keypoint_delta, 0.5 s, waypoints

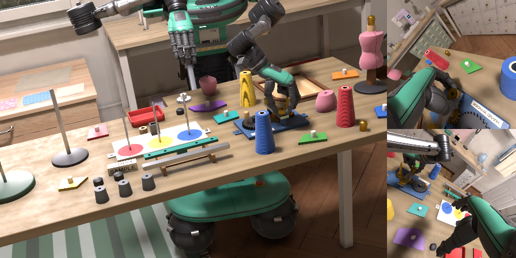R -78 466 1550, -1 100 -1, 11 -1 -99, 96, tips 15 -12 123, 21 106 124, 4 106 125, -13 107 122, -28 104 102. L 168 605 1362, -1 100 -1, -97 -1 23, 21, tips 15 -28 124, 24 -63 125, 7 -65 125, -10 -43 56, -22 -42 51. Camera 671, -6 42 91, 99 14 0

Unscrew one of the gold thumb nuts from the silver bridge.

R499499501 L500501500500501514502501492t500501500i500499500m500499500r500500500l500500500
